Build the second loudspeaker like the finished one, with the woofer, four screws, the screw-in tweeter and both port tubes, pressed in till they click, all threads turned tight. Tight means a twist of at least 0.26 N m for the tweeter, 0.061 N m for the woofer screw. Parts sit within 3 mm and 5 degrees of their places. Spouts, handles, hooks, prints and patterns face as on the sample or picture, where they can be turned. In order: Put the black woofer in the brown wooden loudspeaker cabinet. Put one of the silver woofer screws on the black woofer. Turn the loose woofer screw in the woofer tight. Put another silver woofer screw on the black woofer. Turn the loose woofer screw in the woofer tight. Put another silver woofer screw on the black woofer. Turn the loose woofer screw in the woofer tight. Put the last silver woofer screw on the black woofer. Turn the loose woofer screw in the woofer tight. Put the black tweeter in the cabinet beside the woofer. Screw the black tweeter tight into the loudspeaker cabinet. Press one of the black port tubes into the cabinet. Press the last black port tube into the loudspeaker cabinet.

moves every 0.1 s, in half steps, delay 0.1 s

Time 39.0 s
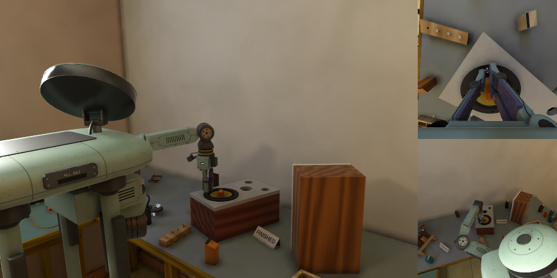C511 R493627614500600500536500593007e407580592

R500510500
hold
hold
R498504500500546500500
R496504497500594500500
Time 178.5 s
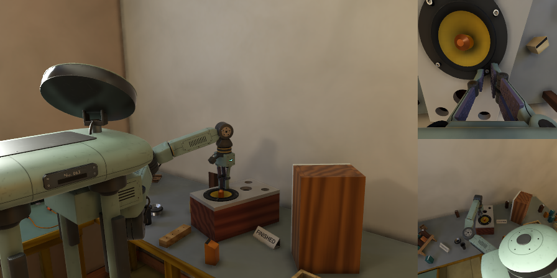C511 R513628629500600500431500573013e431592599

R493500503500394500500
R494500501502394500500
R496500499500392500500
R496500499500394498500
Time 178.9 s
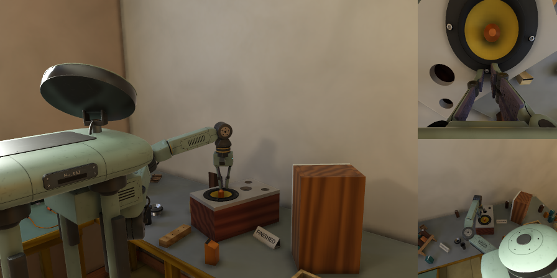C511 R511628629500600500400500502013e430589598

R494500499500392500500
R494500497500392500500
R497500495500392500500
R497500493500392500500
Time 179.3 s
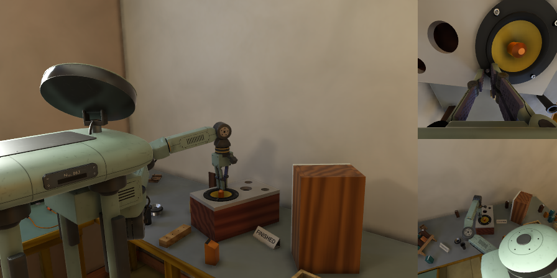C511 R510628629500600500429500430013e428586597

R497500493500394500500
R499500494500394498500
R501500496500394500500
R501500494500394500500e499490496
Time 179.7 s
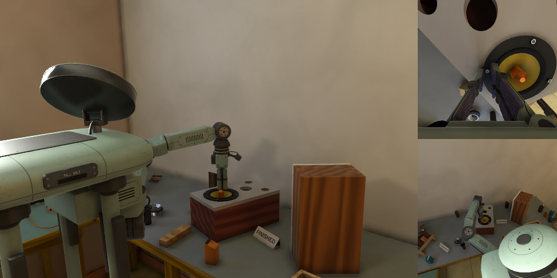C511 R510628627500600500503500400013e427581596

R503500494500394500500
R503500496500394500500e500496498
R505500497500394500500e501510504
R507500497500394500500
